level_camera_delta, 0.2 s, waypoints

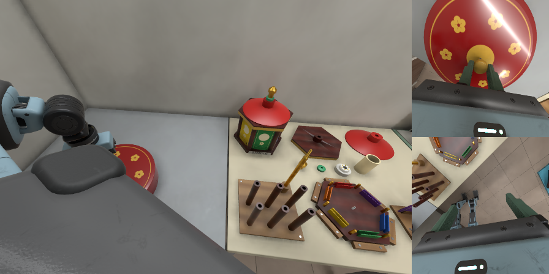R 402 259 -5, 0 100 1, 83 1 -56, 110. L -311 438 290, 0 100 0, 93 0 37, 30. Base. Head 34 46. Camera 541, 0 72 69, 100 0 0

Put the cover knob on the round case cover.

R500500500499500500500 L499505501500500500470 B500500500 E499500
